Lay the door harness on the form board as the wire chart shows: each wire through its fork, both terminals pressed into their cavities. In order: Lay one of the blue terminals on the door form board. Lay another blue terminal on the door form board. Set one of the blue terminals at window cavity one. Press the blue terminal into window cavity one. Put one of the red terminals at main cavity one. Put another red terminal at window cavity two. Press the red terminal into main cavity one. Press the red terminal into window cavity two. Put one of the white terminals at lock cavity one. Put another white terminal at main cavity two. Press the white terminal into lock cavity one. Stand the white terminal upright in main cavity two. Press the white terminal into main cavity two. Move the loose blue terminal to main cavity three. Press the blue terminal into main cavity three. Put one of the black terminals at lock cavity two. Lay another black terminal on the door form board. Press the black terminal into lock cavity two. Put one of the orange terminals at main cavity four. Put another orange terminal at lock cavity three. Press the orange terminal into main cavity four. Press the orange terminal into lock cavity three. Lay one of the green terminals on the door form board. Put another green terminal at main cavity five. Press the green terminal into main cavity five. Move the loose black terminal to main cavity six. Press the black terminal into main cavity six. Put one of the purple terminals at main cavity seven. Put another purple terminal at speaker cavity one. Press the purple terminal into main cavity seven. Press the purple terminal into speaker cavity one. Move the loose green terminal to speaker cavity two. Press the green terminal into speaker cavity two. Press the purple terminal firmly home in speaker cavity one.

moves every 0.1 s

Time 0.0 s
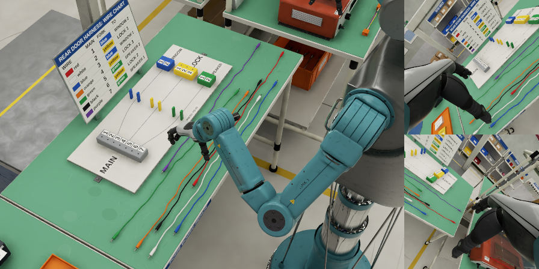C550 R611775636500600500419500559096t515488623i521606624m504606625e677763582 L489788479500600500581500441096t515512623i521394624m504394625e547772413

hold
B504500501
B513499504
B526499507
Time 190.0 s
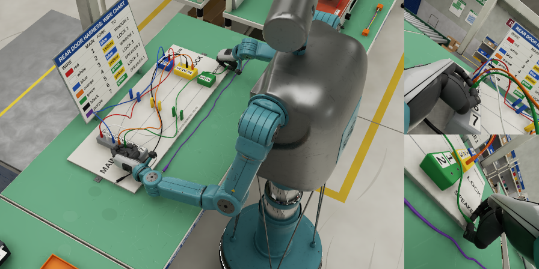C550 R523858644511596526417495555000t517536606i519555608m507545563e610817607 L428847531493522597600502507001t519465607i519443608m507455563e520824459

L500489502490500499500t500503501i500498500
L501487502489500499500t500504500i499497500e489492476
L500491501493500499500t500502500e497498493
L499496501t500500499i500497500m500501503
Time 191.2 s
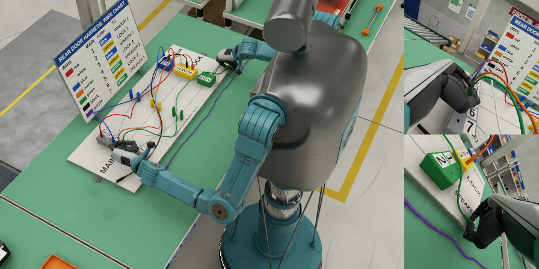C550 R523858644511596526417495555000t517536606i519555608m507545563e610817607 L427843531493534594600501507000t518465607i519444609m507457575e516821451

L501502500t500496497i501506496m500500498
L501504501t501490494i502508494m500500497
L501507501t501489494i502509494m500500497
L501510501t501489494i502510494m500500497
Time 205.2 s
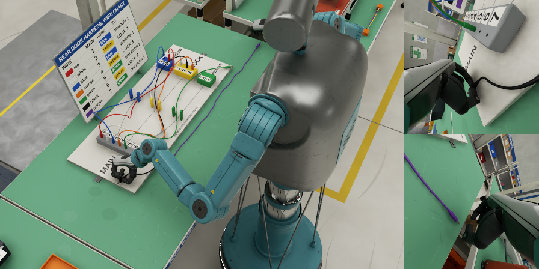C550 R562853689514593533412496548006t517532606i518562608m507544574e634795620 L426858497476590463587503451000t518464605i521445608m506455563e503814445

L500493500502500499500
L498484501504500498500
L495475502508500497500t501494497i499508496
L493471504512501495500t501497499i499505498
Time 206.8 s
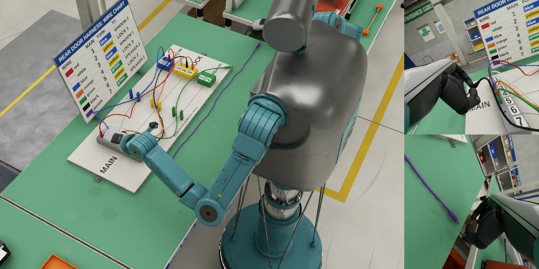C550 R562853689514593533412496548006t517532606i518562608m507544574e634795620 L425826516488588546593526475000t518465606i519445608m506455563e506816446

L508503511518494496500
L508504511518494496500
L508505511518494496500
L508505510517494497500
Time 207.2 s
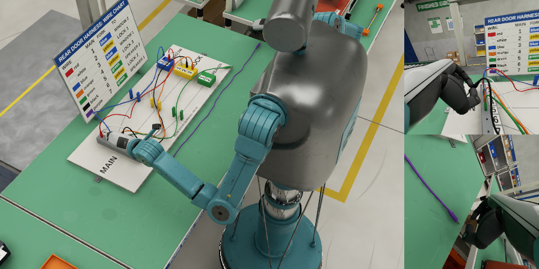C550 R562853689514593533412496548006t517532606i518562608m507544574e634795620 L428827522488573567596525490000t518465606i519445608m506455563e515821450

L505503506511496498500
L502501502
hold
hold
hold
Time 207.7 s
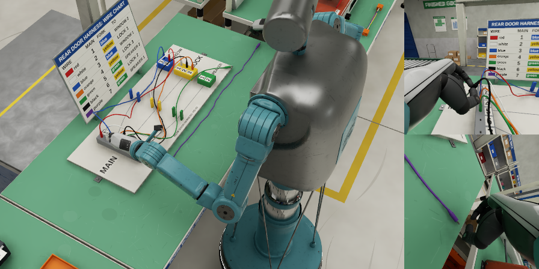C550 R562853689514593533412496548006t517532606i518562608m507544574e634795620 L429827523487569571597524494000t518465606i519445608m506455563e519822452

L503506503506499499500
L506512505513499497500
L507516506516498496500
L506516505516498496500
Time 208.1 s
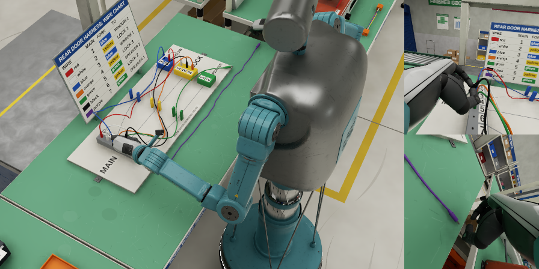C550 R562853689514593533412496548006t517532606i518562608m507544574e634795620 L431831525488558580598521499000t518465606i519445608m506455563e523823452

L505516505516499496500
L504517505516499494500
L503518504516499493500
L502519503515500493500e492495488
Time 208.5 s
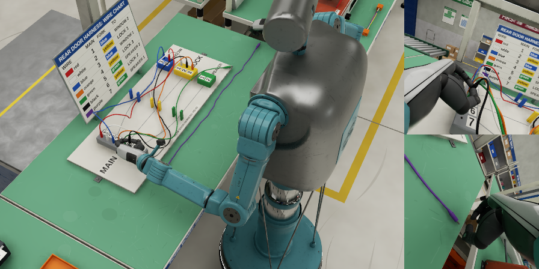C550 R562853689514593533412496548006t517532606i518562608m507544574e634795620 L433837528491539592599513505000t518465606i519445608m506455563e524822449

L501521501514500492500e493498496
L500519501513499492500e501503510
L500511502509499495500e504505513
L500503502504500498500e502502507
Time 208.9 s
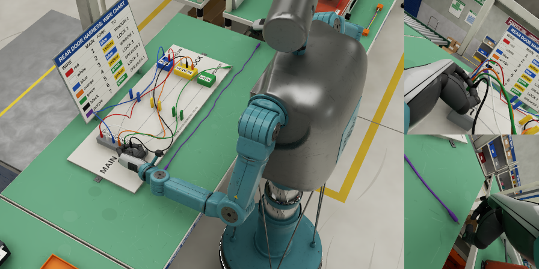C550 R562853689514593533412496548006t517532606i518562608m507544574e634795620 L433844528493523597600503507000t518465606i519445608m506455563e523823450

hold
hold
hold
L500501498
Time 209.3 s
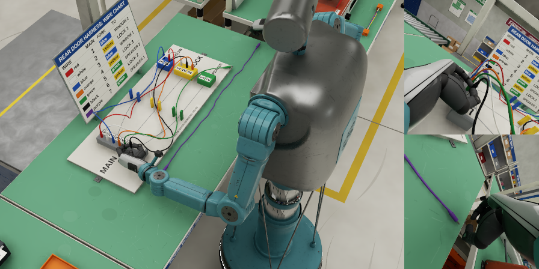C550 R562853689514593533412496548006t517532606i518562608m507544574e634795620 L433844528493522597600502507000t518465606i519445608m506455563e523823451

L500502497
L500504498
L500505499
L501504499501500500500
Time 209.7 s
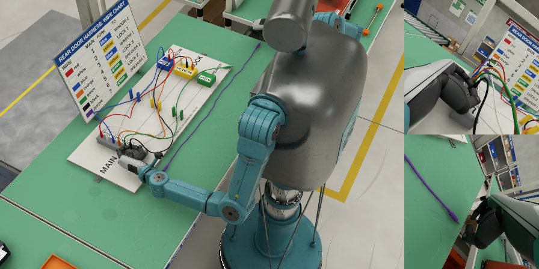C550 R562853689514593533412496548006t517532606i518562608m507544574e634795620 L433845528493522597600502506000t518465606i519445608m506455563e524823452

hold
L501502499501500500500
L500503499
Lt499494497
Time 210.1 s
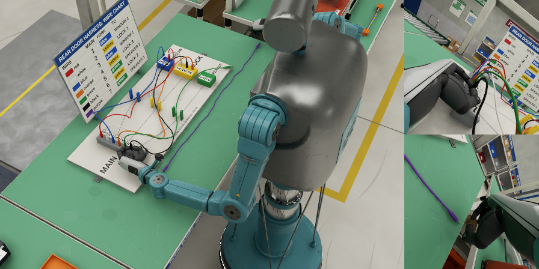C550 R562853689514593533412496548006t517532606i518562608m507544574e634795620 L433846527493521598600502506000t518465606i519445608m506455563e525824453

Lt499493497i501506497
Lt500492496i502507496
Lt500491495i502508495
Lt500490495i501509495
